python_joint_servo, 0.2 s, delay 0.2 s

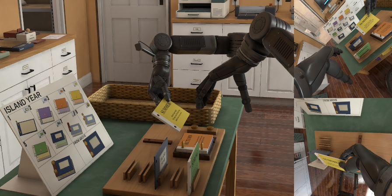R joints 89 33 -81 58 116 -85 65, 561 -135 198, -51 76 -41, 53 -9 -84, 1, tips 15 39 124, 23 55 126, 6 54 126, -10 42 56, -22 42 51. L joints 111 70 -77 133 -92 82 -132, 370 218 302, 0 0 -100, -95 31 0, 96, tips 15 12 123, 21 -106 124, 4 -106 125, -13 -107 122, -28 -104 102. Torso joints 278. Base. Camera 390 1337 667, 15 -94 -29, -99 -15 -3
right.servo_j([1.554, 0.584, -1.406, 1.010, 2.023, -1.490, 1.132])
right.gripper.move(0.001)
right.move_thumb(0.015, 0.039, 0.124)
right.move_index(0.023, 0.055, 0.126)
right.move_middle(0.006, 0.054, 0.126)
right.move_ring(-0.010, 0.042, 0.056)
right.move_little(-0.022, 0.042, 0.051)
left.servo_j([1.938, 1.216, -1.344, 2.324, -1.608, 1.430, -2.303])
left.gripper.move(0.096)
left.move_thumb(0.015, 0.012, 0.123)
left.move_index(0.021, -0.106, 0.124)
left.move_middle(0.004, -0.106, 0.125)
left.move_ring(-0.013, -0.107, 0.122)
left.move_little(-0.028, -0.104, 0.102)
torso.move(0.278)
base.move(0.000, 0.000, 0.000)

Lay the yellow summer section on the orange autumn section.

right.servo_j([1.455, 0.581, -1.457, 0.814, 2.150, -1.780, 1.171])
right.gripper.move(0.000)
right.move_thumb(0.017, 0.060, 0.116)
right.move_index(0.021, 0.044, 0.121)
right.move_middle(0.006, 0.044, 0.121)
right.move_ring(-0.010, 0.043, 0.056)
right.move_little(-0.021, 0.041, 0.052)
left.servo_j([1.938, 1.216, -1.344, 2.323, -1.608, 1.431, -2.303])
